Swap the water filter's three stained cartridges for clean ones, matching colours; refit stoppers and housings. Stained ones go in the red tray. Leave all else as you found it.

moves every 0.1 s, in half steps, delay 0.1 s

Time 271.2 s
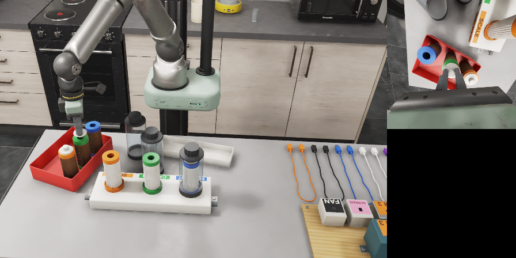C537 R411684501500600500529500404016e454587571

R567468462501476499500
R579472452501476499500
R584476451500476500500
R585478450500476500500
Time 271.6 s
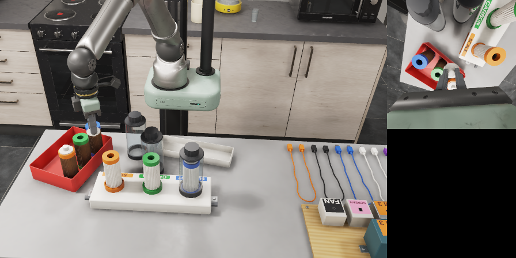C537 R426678493500600500544500410016e458586571

R588480450500476500500
R587482448500476500500
R587484451500476500500
R588486450499476499500
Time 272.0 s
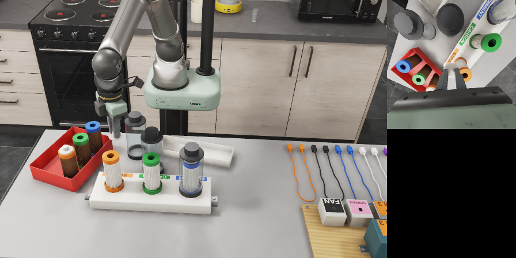C537 R445674482500600501560501420016e464587567

R587488448499476499500
R582494452500476500500
R575502457500476500500
R554512469500476500500
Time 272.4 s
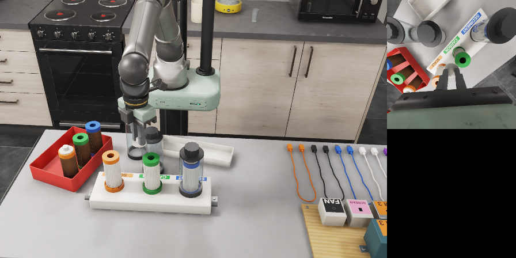C537 R465672472500600500574500433016e470592560

R530518482500476500500
R513516493499476499500
R504514499499478499500
R500508500500484500500
